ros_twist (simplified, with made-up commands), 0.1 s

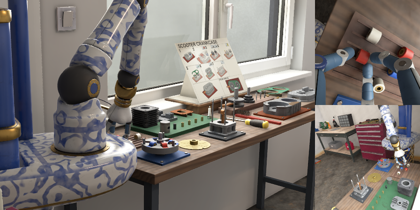R 298 371 25, -12 28 -95, 93 38 -1, 24, tips 0 -33 147, 12 7 146, -12 7 147. Base. Camera -354 -1316 567, 43 88 -22, 90 -44 1

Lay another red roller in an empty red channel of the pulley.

twist: {linear: {x: 0.000, y: 0.000, z: 0.000}, angular: {x: 0.00, y: 0.00, z: 0.00}}
gripper: {position: 0.024}
thumb: {thumb_x: 0.000, thumb_y: 0.000, thumb_z: 0.000}
index: {index_x: 0.000, index_y: 0.000, index_z: 0.000}
middle: {middle_x: 0.000, middle_y: 0.000, middle_z: 0.000}
cmd_vel: {linear: {x: 0.000, y: 0.000}, angular: {z: 0.00}}
